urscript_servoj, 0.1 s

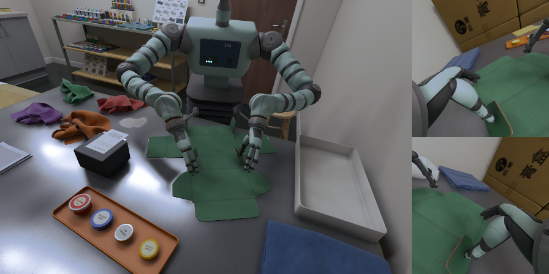R joints 69 42 -58 83 61 -48 69, 654 -61 51, 9 39 -92, 97 18 17, 81, tips 7 -4 103, 18 89 104, 3 90 105. L joints 60 44 -51 100 45 -73 104, 625 101 53, 23 -34 -91, -97 -18 -17, 81, tips 3 5 103, 18 -89 104, 3 -90 106. Torso joints 191. Base. Camera 1133 -25 509, -80 -1 -59, -6 100 7
servoj([1.2069, 0.7409, -1.0089, 1.4573, 1.0598, -0.8423, 1.2007]) # right
rq_move(0) # right
set_thumb([0.007, -0.004, 0.103]) # right
set_index([0.018, 0.089, 0.104]) # right
set_middle([0.003, 0.090, 0.105]) # right
servoj([1.0486, 0.7751, -0.8844, 1.7380, 0.7893, -1.2755, 1.8137]) # left
rq_move(0) # left
set_thumb([0.003, 0.005, 0.103]) # left
set_index([0.018, -0.089, 0.104]) # left
set_middle([0.003, -0.090, 0.106]) # left
set_torso([0.191])
set_base([0.000, 0.000, 0.0000])

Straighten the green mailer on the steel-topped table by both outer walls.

servoj([1.2235, 0.7997, -1.0091, 1.4730, 1.1148, -0.8689, 1.1593]) # right
set_thumb([0.012, -0.010, 0.104]) # right
set_middle([0.004, 0.090, 0.105]) # right
servoj([1.0371, 0.8612, -0.8638, 1.7937, 0.8519, -1.3119, 1.7880]) # left
rq_move(2) # left
set_thumb([0.010, 0.010, 0.103]) # left
set_middle([0.004, -0.090, 0.106]) # left
